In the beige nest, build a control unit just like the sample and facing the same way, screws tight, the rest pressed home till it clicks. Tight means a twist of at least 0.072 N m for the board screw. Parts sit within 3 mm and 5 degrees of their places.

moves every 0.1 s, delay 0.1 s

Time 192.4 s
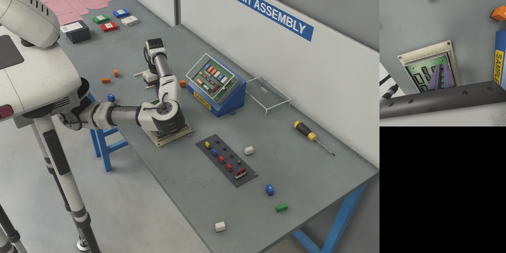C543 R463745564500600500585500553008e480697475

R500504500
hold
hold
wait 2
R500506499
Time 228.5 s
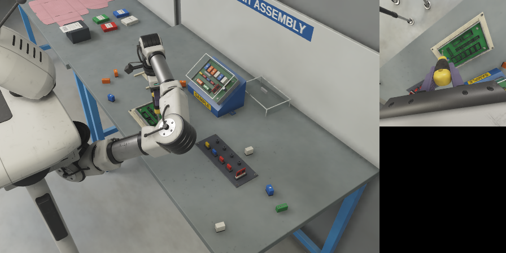C543 R466714517501600500489500599031e487673431

R500504499499561500500e502503501
R499504499499561500500e502503501
R499504499500561500500e499498498
R499504499500561500500e499499498
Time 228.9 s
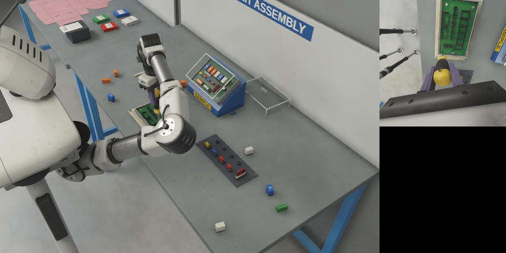C543 R466714517501600500571500570031e487673431

R499504499500560500500e502504500
R499504500500560500500e502503501
R499504500500561500500e501502501
R499504500500561500500e500500500
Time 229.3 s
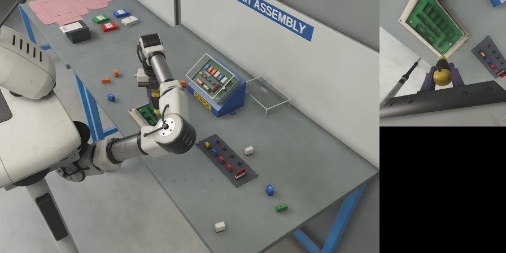C543 R466714517500600500599500489031e487673431

R500504500500561500500e501502500
R500504500500561500500e503505501
R500504501499561500500e501501501
R500504501499560500500e500499501
